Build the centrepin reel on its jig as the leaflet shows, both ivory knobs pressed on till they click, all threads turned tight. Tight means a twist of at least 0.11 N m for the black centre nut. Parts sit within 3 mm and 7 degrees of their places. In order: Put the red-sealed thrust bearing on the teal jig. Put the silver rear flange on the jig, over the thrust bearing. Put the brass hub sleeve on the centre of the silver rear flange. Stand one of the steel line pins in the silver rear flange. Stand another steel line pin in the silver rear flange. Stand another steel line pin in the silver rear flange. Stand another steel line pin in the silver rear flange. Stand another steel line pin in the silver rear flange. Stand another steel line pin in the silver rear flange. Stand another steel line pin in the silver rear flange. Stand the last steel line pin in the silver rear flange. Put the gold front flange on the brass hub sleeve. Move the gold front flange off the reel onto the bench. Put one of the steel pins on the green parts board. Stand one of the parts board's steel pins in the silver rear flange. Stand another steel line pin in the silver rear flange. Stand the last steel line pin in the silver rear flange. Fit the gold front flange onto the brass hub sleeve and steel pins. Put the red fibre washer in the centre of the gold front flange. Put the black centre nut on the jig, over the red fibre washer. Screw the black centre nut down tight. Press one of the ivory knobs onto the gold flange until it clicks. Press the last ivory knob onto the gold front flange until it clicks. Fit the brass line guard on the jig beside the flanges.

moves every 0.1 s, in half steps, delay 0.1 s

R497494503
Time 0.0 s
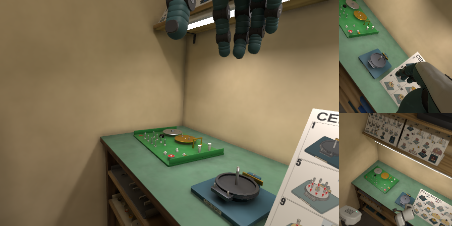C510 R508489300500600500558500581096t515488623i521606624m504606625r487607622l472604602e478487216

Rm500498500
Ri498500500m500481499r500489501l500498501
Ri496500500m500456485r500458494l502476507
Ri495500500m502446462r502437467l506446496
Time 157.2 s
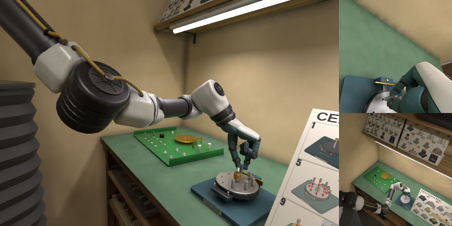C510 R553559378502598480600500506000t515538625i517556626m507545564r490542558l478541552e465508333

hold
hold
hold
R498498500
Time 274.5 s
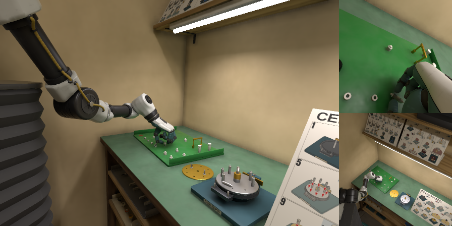C510 R497577463500600500600500506009t518530607i518563608m507544567r490542558l478541553e430520392

Rm499500506r500499504l500499503
Rr500501503
Rr500500502l501500502
Rm500500501r500500502
Ri500499500m500500501
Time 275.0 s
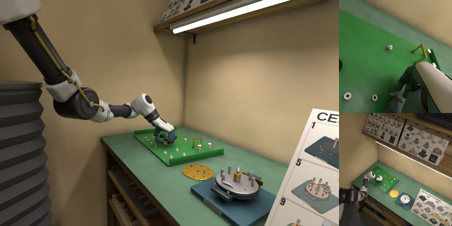C510 R497577463500600500600500506008t518531606i518564608m506543574r490541565l479540558e430520392

Rr500499501l500500502
R498492500r500499501
R498486500r500499501
R498478500
R498470498
R496470498
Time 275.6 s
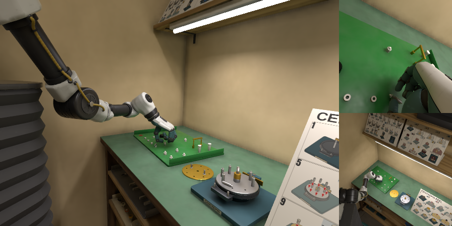C510 R497574463500600500600500506008t518531606i518563608m506543574r490540566l478540559e430520392

R498472498
R498482498
hold
hold
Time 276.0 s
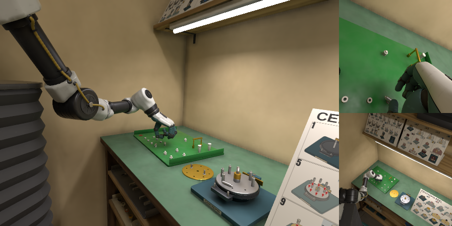C510 R497570463500600500600500506008t518531606i518563608m506543574r490540566l479540559e430520392

hold
R498482500
R498470500
R498462500
R496466498
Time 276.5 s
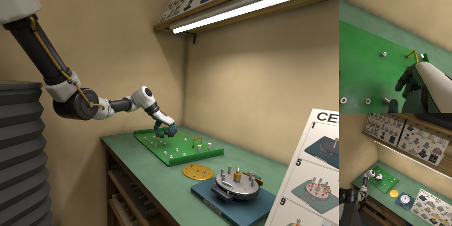C510 R497567463501600500600499506008t518531606i518563608m506543574r490540566l479540559e430520392

R498476498
R498486498
hold
hold
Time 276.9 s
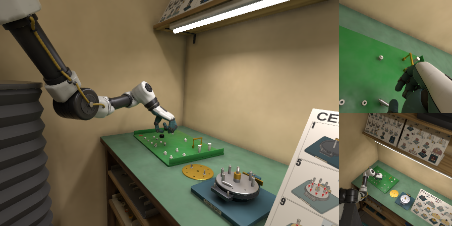C510 R497563463500600500600500506008t518531606i518563608m506543574r490540566l479540559e430520392

hold
B499500495
B496502482
B492503469
B491503466
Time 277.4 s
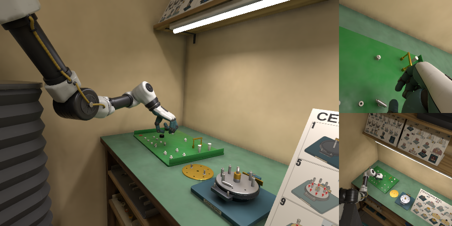C510 R499564458500600500600500503008t518531606i518563608m506543574r490540566l479540559e430520388

B494502475
hold
hold
hold
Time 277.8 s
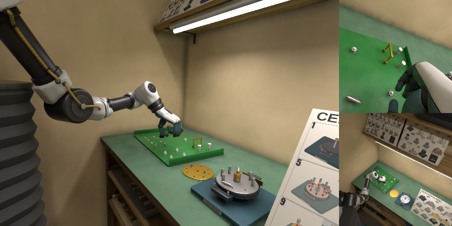C510 R502563447501600501600499497008t518531606i518563608m506543574r490540566l479540559e430520384

hold
hold
hold
R501494492500504500500
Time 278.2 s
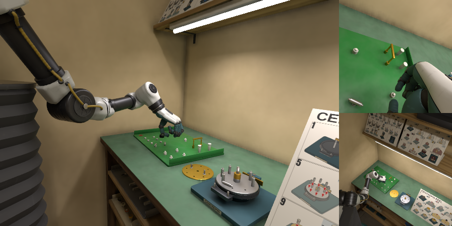C510 R503563448500600500600500497008t518531606i518563608m506543574r490540566l479540559e430520384

R508494489500510498500
R519494477500520498500
R525492466499530496500
R530490457499538496500
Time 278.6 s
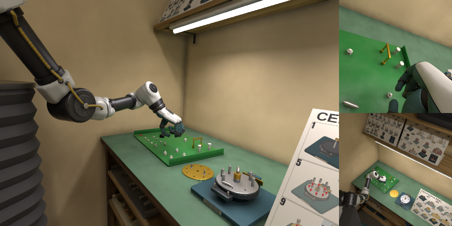C510 R505563445501600500599499488008t518531606i518563608m506543574r490540566l479540559e432519383

R532488453499540496500
R535488450499542496500
R535488449499542496500
R535490449499542496500
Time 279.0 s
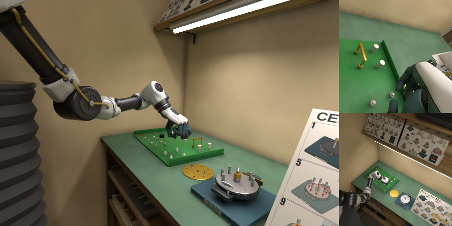C510 R512562436504600499592496462008t518531606i518563608m506543574r490540566l479540559e437517383

R533490447499542496500
R532488445499542496500
R530488443499542496500
R530490441499542496500
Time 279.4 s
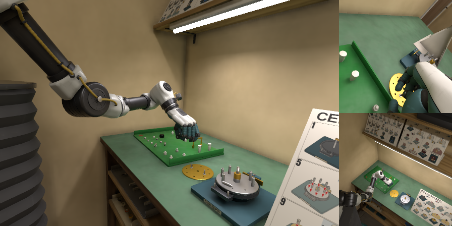C510 R519560426506600498578494437008t518531606i518563608m506543574r490540566l479540559e443515382

R530488441501542494500
R529488437501542494500
R527488435501540494500
R525490434501540496500
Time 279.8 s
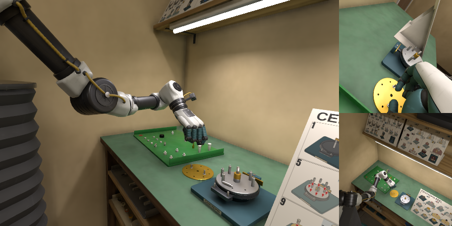C510 R526559414509600497557492418008t518531606i518563608m506543574r490540566l479540559e449513380

R524490430501542496500
R524490426501542496500
R521488424503542493500
R519488419503542493500
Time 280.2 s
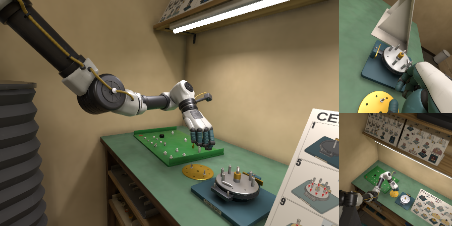C510 R531558401511599495532492405008t518531606i518563608m506543574r490540566l479540559e456511375

R518488415503542493500
R518488413503542495500
R515490411503542495500
R515490411503540493500
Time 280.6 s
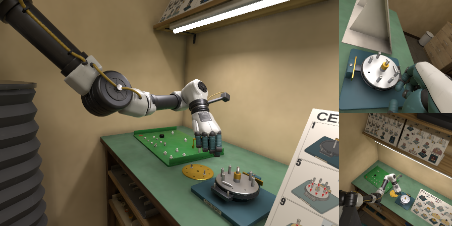C510 R535556384513599494503494400008t518531606i518563608m506543574r490540566l479540559e462509365

R514492411503540493500
R514496417503538495500
R512502428503534495500
R507510452504522497500
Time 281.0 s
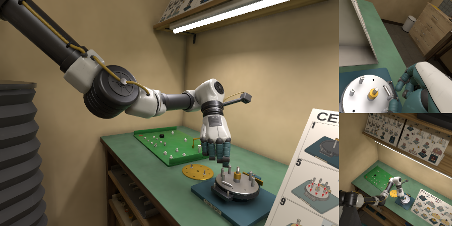C510 R539556367515599493477497403008t518531606i518563608m506543574r490540566l479540559e467506355

R499516478502510498500
R497514494
R496508501
hold
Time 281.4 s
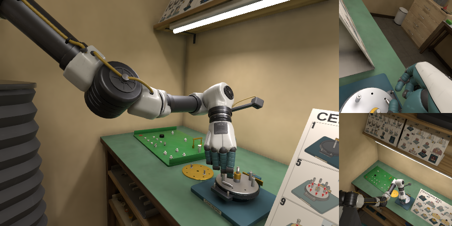C510 R539559363516598493470498405008t518531606i518563608m506543574r490540566l479540559e468506354

hold
hold
hold
R496500501500504500500
R496506503500508502500
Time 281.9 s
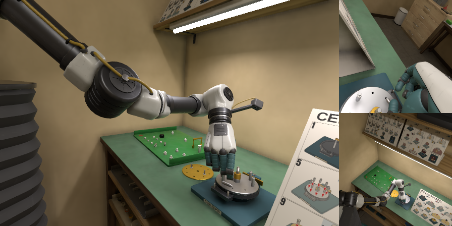C510 R539560363516598493469498405008t518531606i518563608m506543574r490540566l479540559e468506354

R496508503
R496508501
R496508499
R498510498
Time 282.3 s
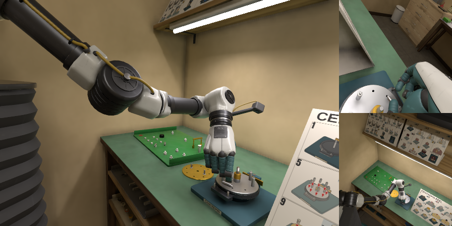C510 R539562363515599492466498406008t518531606i518563608m506543574r490540566l479540559e468506357

R498508498
R496508499
R496508501
R496508501
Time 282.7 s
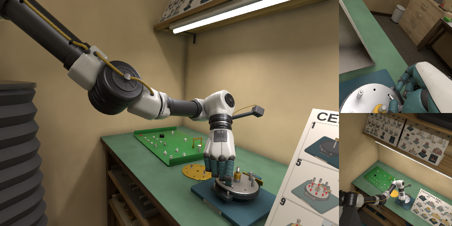C510 R539565363515599492467498406008t518531606i518563608m506543574r490540566l479540559e467506359

R498508498
R498508498
R498508498
R496504499
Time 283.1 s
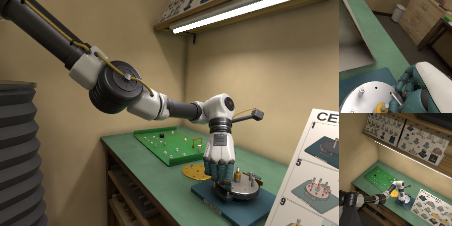C510 R539567363515599492467498406008t518531606i518563608m506543574r490540566l479540559e467505360

R496502499
R496502499
hold
R496494499
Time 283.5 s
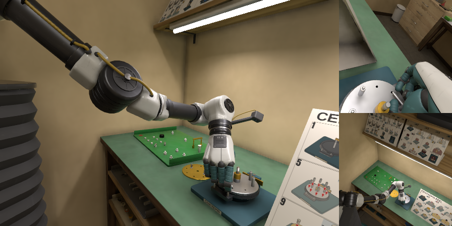C510 R539568363515599492467498406007t518531606i518563608m506543574r490540566l479540559e467505361

Rt499500501
hold
hold
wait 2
Rt500505500i501495500
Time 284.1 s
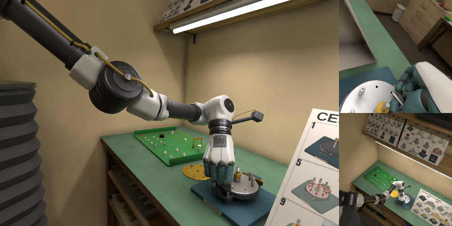C510 R539568363515599492467498406007t517531607i518563608m506543574r490540566l479540559e467505360

hold
Ri500495500
Ri500495500
Ri500495500
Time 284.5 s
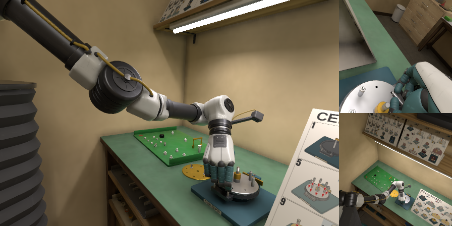C510 R539568363515599492467498406000t517536607i518558608m506544574r490540566l479540559e467505360

R498498500t500496500
Rt501499498i501498498
Rt501503497i501497497m500500497r500500497l500500498
R496498501l501500497
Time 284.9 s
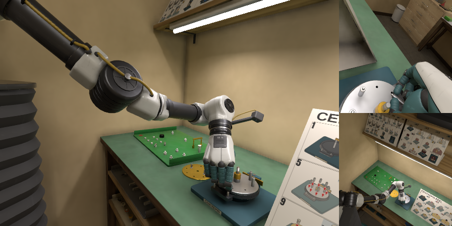C510 R539568363515599492467498406000t518535605i519554607m506544573r490540565l478540559e467505361

Rt500504499i500497498m500500497r500500497
R496498499i500496499m500500497r500500497l501501498
Rm500500497r500500497l500500498
Rm500500497r500500497l500500498
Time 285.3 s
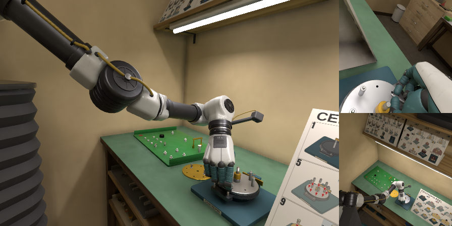C510 R539568363515599492467498406000t518536605i519554607m506544569r490540561l479540556e467505361

Rm500500497r500500497l500500498
Rm500500497l500501498
hold
Rm500501497r500501498l500501498
hold
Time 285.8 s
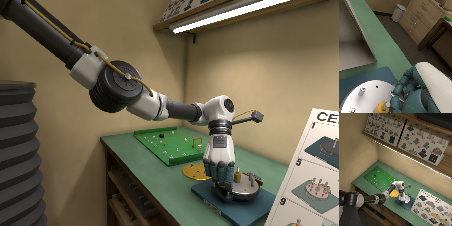C510 R539568363515599492467498406000t518536605i519554607m506544565r490540558l479541553e467505361

hold
R496494499r499502499l500501499
R496490499
R498484498
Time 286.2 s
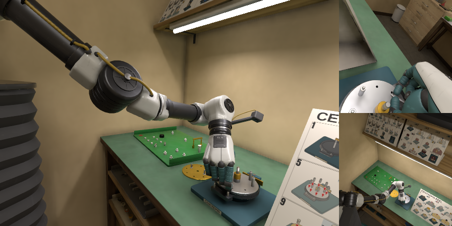C510 R539568363515599492467498406000t518536605i519554608m506545563r490542556l478542551e467505360

R498478498
R496474499
R496470499
R496468501t500504499i501495498r500501500
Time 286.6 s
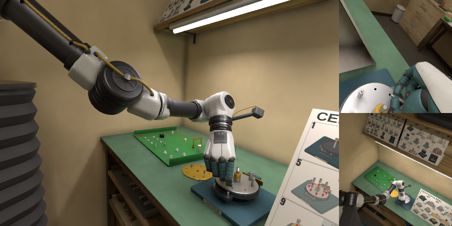C510 R539564363515599492467498406000t518536605i519554608m506545563r490542556l478542551e468506358

R498468500
R496478499
hold
hold
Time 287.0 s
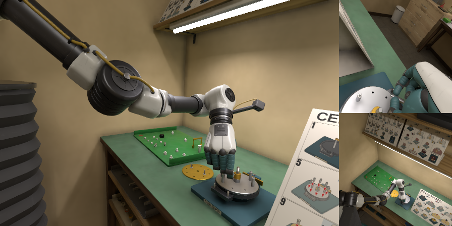C510 R539560363515599492467498406000t518536606i519553608m506545563r490543556l478542551e468506356

hold
R496494501500496500500
R494494503500490500500
R492492503500480500500
R491490505500472500500
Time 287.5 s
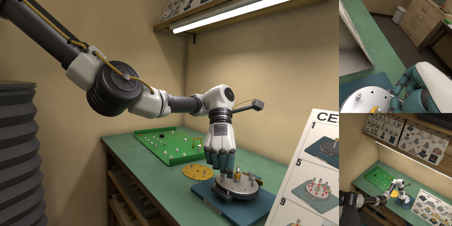C510 R539560364515599493471498404000t518536606i519553608m506545563r490543556l478542551e467507354

R489488508500464500500
R487488510500460502500
R487490510500458502500
R487490510500458500500
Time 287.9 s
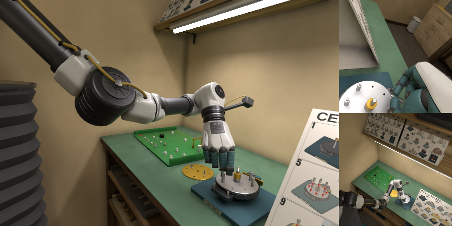C510 R537558365516599497494498400000t518536606i519553608m506545563r490543556l478542551e464510345

R486490512500458500500
R484490516500458500500
R485490520500458500500
R484492527500458500500
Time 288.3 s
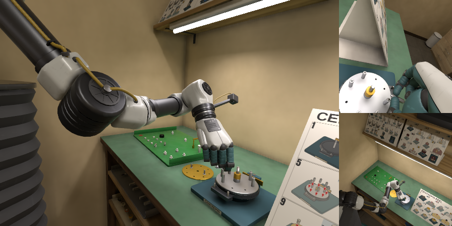C510 R535557368516599501523497403000t518536606i519553608m506545563r490543556l478542551e461513337

R479496539498458500500
R473500552496458503500
R469504565496458503500
R470504573496458503500
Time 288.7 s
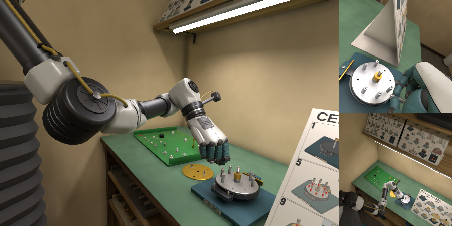C510 R531557376514599504549496413000t518536606i519553608m506545563r490543556l478542551e456517338

R469506577496458503500
R467506578497458505500
R467508578499458504500
R466506576498458502500
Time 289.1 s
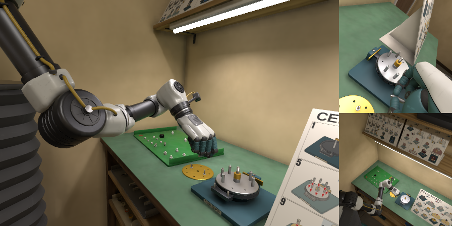C510 R525559391510599505572496431000t517536606i519553608m506545563r490543556l478542551e448522346

R468506575500460502500
R466506576500458502500
R466506576501458504500
R467506578501458504500
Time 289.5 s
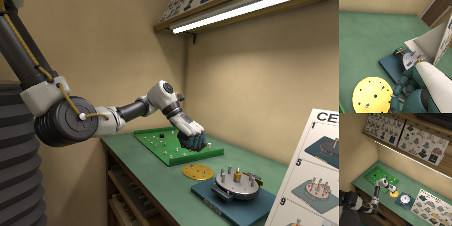C510 R519561406506600506589497454000t517536606i519553608m506545563r490543556l478542551e442525353

R468506575500460502500
R466508576500458502500
R466506576500458502500
R467506578502458502500
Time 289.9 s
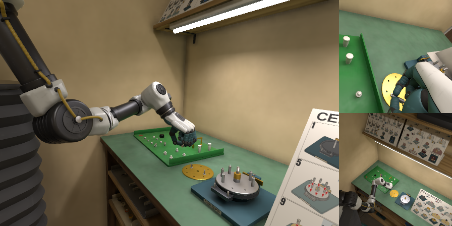C510 R512562421502600507598499480000t517536606i519553608m506545563r490543556l478542551e436526360

R467506578502458502500
R466506576502458502500
R466506574502458502500
R468504573505458503500
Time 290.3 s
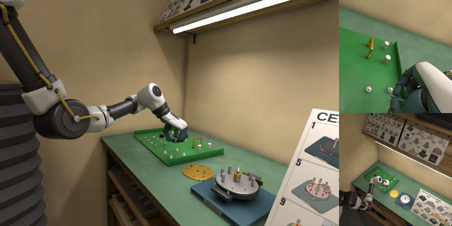C510 R506564436499600508600501509000t517536606i519553608m506545563r490543556l478542551e432526367

R468506575505458503500
R469504577504458501500
R466506576504458501500
R466506576506458501500
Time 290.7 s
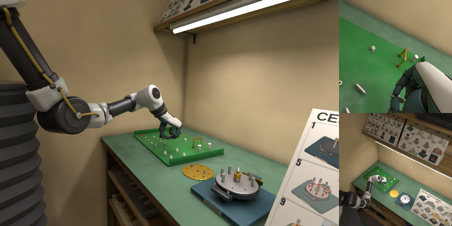C510 R500566451494599509593502536000t517536606i519553608m506545563r490543556l478542551e431524375

R466508574506460501500
R466508574506460501500
R470510571506462501500
R473516563506466501500
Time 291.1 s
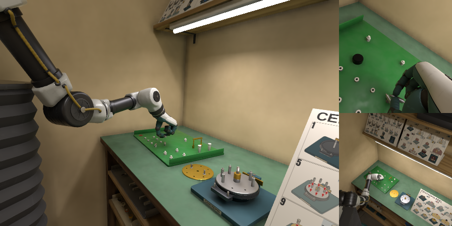C510 R494568466491599510580501560000t517536606i519553608m506545563r490543556l478542551e431520383

R481520539504478501500
R490520516502490500500
R496514503502496500500
R496508499
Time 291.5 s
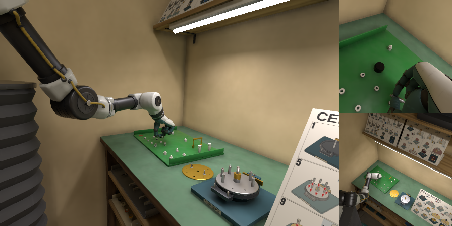C510 R491573473489599511571500571000t517536606i519553608m506545563r490543556l478542551e431518386

R498502498
hold
hold
hold
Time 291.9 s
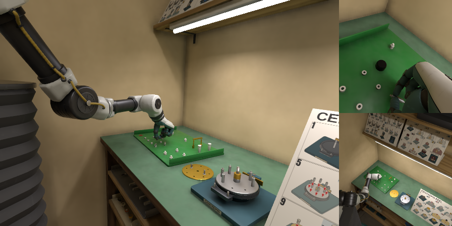C510 R491574473489599511570500571000t517536606i519553608m506545563r490543556l478542551e431518386

R496492499
R496490499
hold
hold
hold
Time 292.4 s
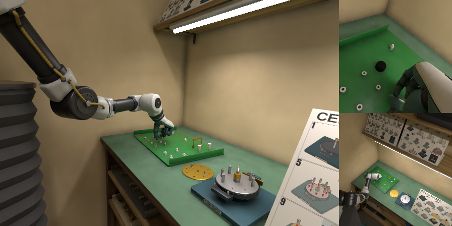C510 R491573473489599511570500571000t517536606i519553608m506545563r490543556l478542551e431518386

R496498499
R496502499
R496506499
R498506498
R498506498
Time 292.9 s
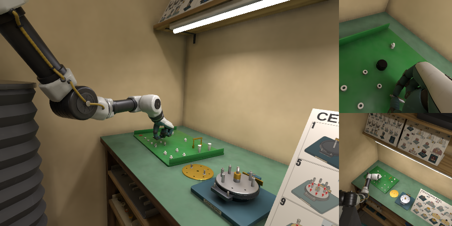C510 R490574473488599511570500571000t517536606i519553608m506545563r490543556l478542551e431518386

R498506498
R498508498
R498506500
R498504500
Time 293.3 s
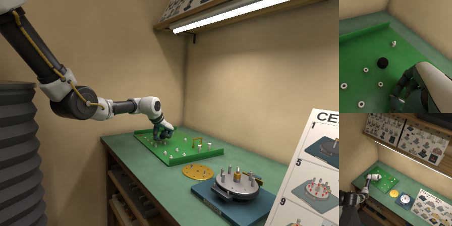C510 R490576473488599511570500571000t517536606i519553608m506545563r490543556l478542551e431518386

R498502500
R498496498
hold
hold
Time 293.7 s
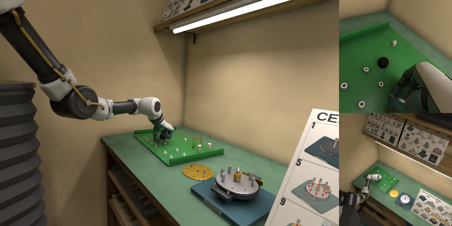C510 R490577473489599511570500571000t517536606i519553608m506545563r490543556l478542551e431518386

hold
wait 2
Rt501504498
Rt500502500i500498499
Rt500499500i500501500
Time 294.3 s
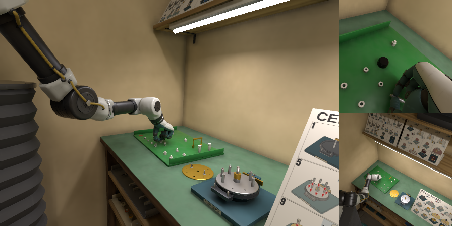C510 R490577473489599511570500571000t517536606i519553608m506545563r490543556l478542551e431518386

Rt500497500i500503500
Rt500495501i500505500
Rt500493501i499509500m500499504r500498503l501498502
Rt500498500m500498507r500497504l500499502
